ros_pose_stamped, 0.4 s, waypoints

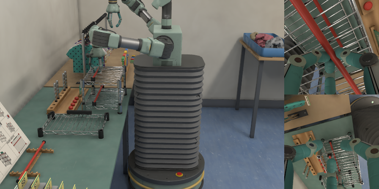R 389 -270 452, 1 0 -100, -70 71 0, 35, tips 0 -26 146, 22 12 146, -22 13 147. L 450 76 225, 0 0 -100, 100 0 0, 8, tips 0 15 147, 7 -8 144, -6 -8 144. Base. Camera 84 2161 850, 4 -94 -35, -100 -4 0
right_pose: {position: {x: 0.3889, y: -0.2697, z: 0.4524}, orientation: {x: -0.378, y: 0.926, z: 0.001, w: 0.003}}
right_gripper: {position: 0.0349}
right_thumb: {thumb_x: 0.0000, thumb_y: -0.0256, thumb_z: 0.1463}
right_index: {index_x: 0.0220, index_y: 0.0124, index_z: 0.1462}
right_middle: {middle_x: -0.0221, middle_y: 0.0126, middle_z: 0.1465}
left_pose: {position: {x: 0.4499, y: 0.0758, z: 0.2253}, orientation: {x: -0.706, y: -0.708, z: -0.002, w: 0.001}}
left_gripper: {position: 0.0076}
left_thumb: {thumb_x: 0.0000, thumb_y: 0.0153, thumb_z: 0.1470}
left_index: {index_x: 0.0067, index_y: -0.0075, index_z: 0.1435}
left_middle: {middle_x: -0.0064, middle_y: -0.0076, middle_z: 0.1439}
base: {forward: 0.0000, left: 0.0000, turn_left: 0.000}

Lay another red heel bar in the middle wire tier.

right_pose: {position: {x: 0.3890, y: -0.2696, z: 0.4524}, orientation: {x: -0.378, y: 0.926, z: 0.001, w: 0.003}}
right_gripper: {position: 0.0345}
right_thumb: {thumb_x: 0.0000, thumb_y: -0.0257, thumb_z: 0.1463}
right_index: {index_x: 0.0220, index_y: 0.0126, index_z: 0.1461}
right_middle: {middle_x: -0.0216, middle_y: 0.0127, middle_z: 0.1465}
left_pose: {position: {x: 0.4499, y: 0.0765, z: 0.2264}, orientation: {x: -0.706, y: -0.708, z: -0.002, w: 0.002}}
left_gripper: {position: 0.0153}
left_thumb: {thumb_x: 0.0000, thumb_y: 0.0201, thumb_z: 0.1474}
left_index: {index_x: 0.0110, index_y: -0.0094, index_z: 0.1439}
left_middle: {middle_x: -0.0102, middle_y: -0.0096, middle_z: 0.1444}
base: {forward: 0.0000, left: -0.0001, turn_left: 0.000}
